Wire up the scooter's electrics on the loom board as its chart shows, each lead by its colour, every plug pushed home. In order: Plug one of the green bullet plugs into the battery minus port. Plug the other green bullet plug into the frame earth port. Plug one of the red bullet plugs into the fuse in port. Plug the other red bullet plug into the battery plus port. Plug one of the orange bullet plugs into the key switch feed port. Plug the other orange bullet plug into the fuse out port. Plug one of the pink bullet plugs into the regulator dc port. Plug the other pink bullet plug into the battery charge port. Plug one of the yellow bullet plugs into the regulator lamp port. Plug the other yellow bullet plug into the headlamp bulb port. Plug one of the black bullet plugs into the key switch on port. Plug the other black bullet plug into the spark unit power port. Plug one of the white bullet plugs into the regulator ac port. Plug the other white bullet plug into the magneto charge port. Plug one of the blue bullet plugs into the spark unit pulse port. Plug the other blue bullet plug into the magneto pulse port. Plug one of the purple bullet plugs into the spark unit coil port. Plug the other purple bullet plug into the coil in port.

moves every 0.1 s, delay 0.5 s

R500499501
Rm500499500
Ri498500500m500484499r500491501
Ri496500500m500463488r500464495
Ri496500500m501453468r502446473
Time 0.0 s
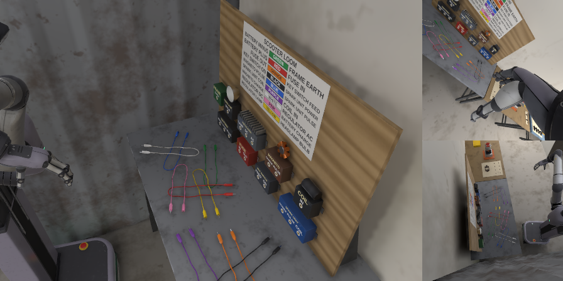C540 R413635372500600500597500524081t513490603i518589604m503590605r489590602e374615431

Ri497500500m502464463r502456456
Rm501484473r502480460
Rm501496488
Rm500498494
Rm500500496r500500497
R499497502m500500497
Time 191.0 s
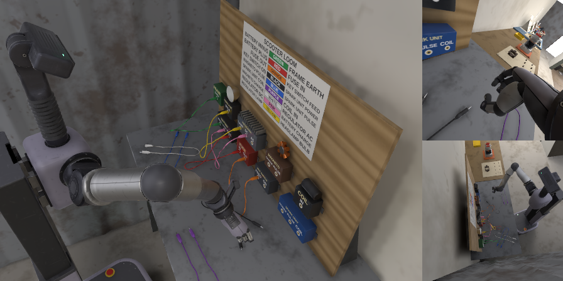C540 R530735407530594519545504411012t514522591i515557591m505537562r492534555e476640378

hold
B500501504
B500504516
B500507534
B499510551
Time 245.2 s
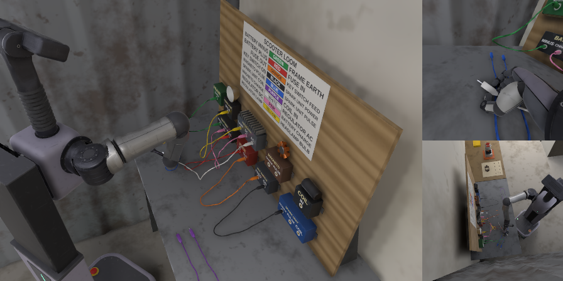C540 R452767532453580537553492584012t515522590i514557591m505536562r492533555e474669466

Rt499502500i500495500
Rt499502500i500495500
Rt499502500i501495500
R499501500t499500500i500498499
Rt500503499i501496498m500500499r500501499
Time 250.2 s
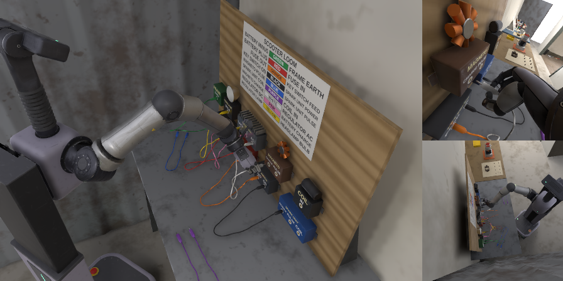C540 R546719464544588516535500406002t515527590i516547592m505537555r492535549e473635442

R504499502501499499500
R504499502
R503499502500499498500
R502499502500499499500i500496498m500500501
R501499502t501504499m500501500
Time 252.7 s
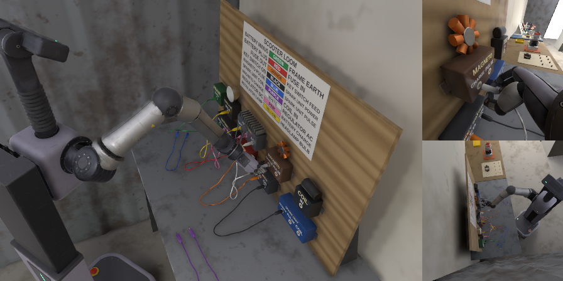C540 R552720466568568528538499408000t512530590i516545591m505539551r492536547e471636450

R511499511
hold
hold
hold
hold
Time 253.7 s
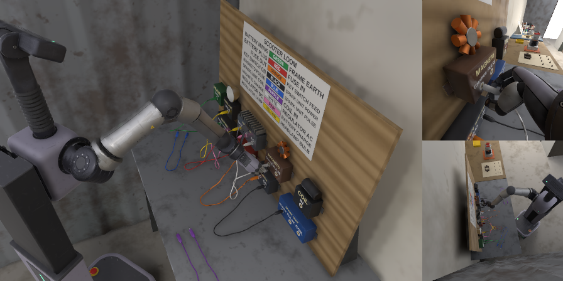C540 R553720466568568527538499408000t510530590i516545591m505539551r492536547e472638450

R485501497509500478500t503495499m500500505r500500506
R484501496510500477500t501498500i500503500m500500508r500500506
R484501497510500477500i500499500m500501508r500500504
R488500499508499483500t499501500
Rr500500498
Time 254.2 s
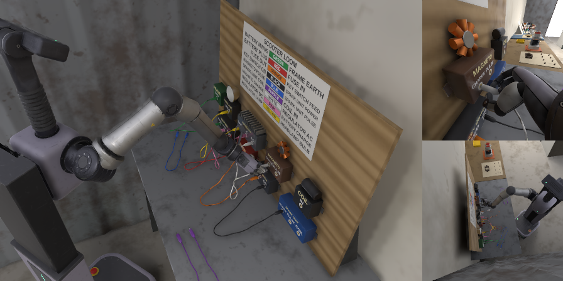C540 R551719466574559530538499408008t514525591i515553592m505537558r492534552e471636452

Rm499500502
Rm499500502
R498499500500500499500
hold
Rm500500499
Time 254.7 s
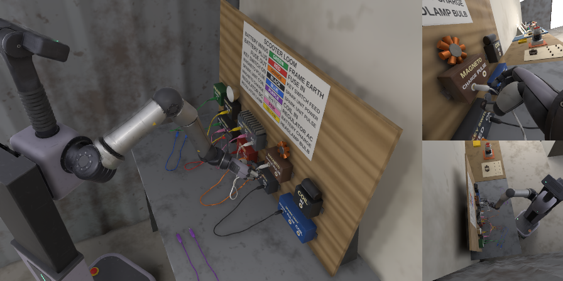C540 R547719465586536536538500408011t515523591i514555592m505537566r492534558e471640455

Rm500500498
Rt500504500i500495500m501500495
R498498499t500505500i501495500
R498497498500501500500i501494500
Ri501494500
Ri500494500
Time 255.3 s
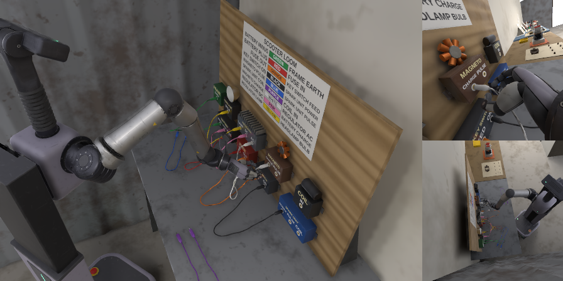C540 R547719465587534536539500408010t514524591i514555592m505537567r492534556e471640456

R499498499t500501500i500494500
R499499498t500503500i501495499
R499499498t500504500i501495498
R499499498t500504500i500500499
R500499498t500505499
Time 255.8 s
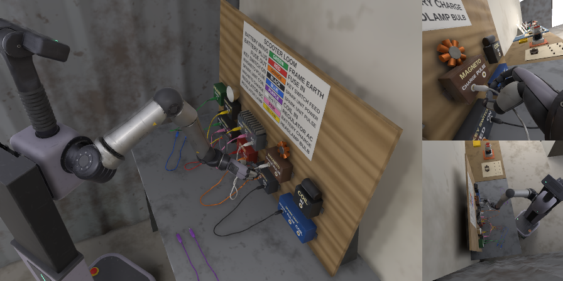C540 R547718465587534536538500407001t514529591i515547592m506537563r492534556e471640455

hold
Rt500505499
Rt500500499
R501498500t501508495i502491494m500499498r500500498
R504498501t501506496i501492495m500500497
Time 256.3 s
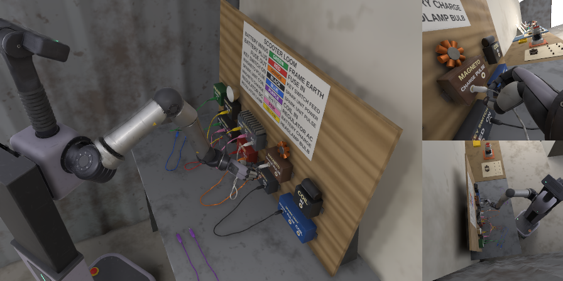C540 R547718464587534536538500407000t514531591i516545593m506537563r492534556e471640455

R506498503i501494497r500500497
R507498505t501505498m500500497
R509499506t501506498i501494497r500500498
R511500507i501493497
R513500509t501507497
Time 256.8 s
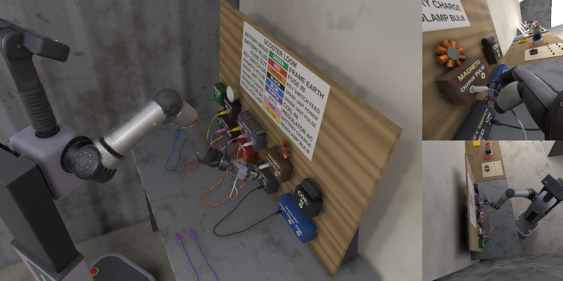C540 R547718464587534535538500407000t514533590i516545592m506537562r492534555e471640455

R515501510t501508497i501492496
R516501511m500500499
R517502511t502509498i501491496r500501499
R514502509t501506499i496494498
Rt503502502i496497500
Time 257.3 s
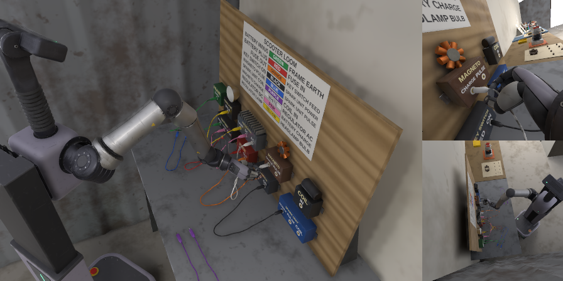C540 R548718464587534535537500407000t514533589i516545591m506537559r492534552e471640455

R512503508i500495499r500500501
hold
Rt505504501i501494498
hold
hold
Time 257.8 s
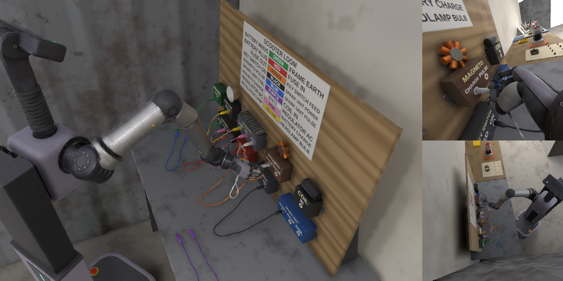C540 R549717465587534535537500407000t510534587i516545591m506537558r492535551e472642455

R506501504t505506500i501492497
R501500501
R498499499t506507499i502491496r500500499
R497499499
Rt505508498i502491494m500500499
Rt505509497i502490494
Rt505510496i502490493r500500499
Ri502489492
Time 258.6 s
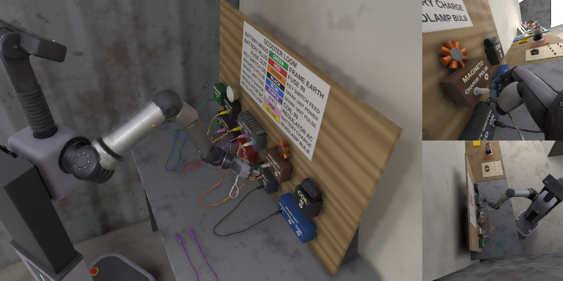C540 R549717465587534535538500407000t510534588i516544592m506537558r492535552e471640455

Rm500500498r500500498
Rr500500498
Rm500500498
Rt505505498i501494495m500500501r500500501
Rt504495501i499504498m500499504r500499504
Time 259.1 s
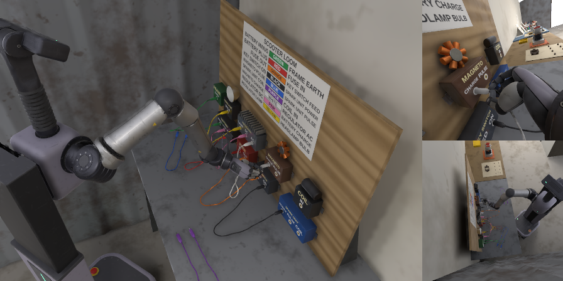C540 R549717464587534535538500407000t511534589i516544592m506537556r492535550e471640455

Rt504489502i498511499m500499506r500499506
Rt503488503i498513500m499500505
Rt502489502i498510501m499500503r500500503
Rt500496500i499504500m500500502
hold
R497499500
R489497498t500501500
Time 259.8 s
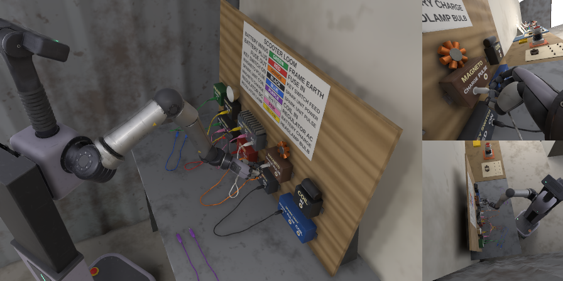C540 R549717464587534535538500407004t514528590i515551591m506536560r492534554e471640455

R476494498
R455494505
R436496515e478484516
R424502527499498501500e474488524
R421507537498496504500e472492528
